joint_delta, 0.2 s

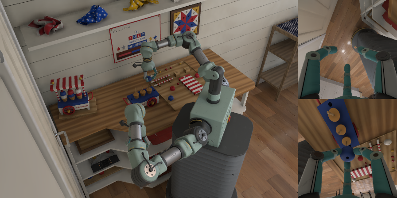R joints 121 37 -116 89 -98 103 -77, 526 -237 223, -1 -1 -100, 0 -100 1, 34, tips 0 -25 146, 22 13 146, -21 12 146. L joints 134 71 -99 128 -108 135 -54, 304 337 278, 0 0 -100, 42 -91 0, 60, tips 0 38 147, 33 -18 146, -33 -19 147. Torso joints 321. Base. Camera -163 1065 1395, 35 -64 -68, -90 -44 -4

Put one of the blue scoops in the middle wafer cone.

R468433518431508493553485t500511496i486492494m514492493 L500500501501501500501501t500500499i500500500m500501500 B500500500
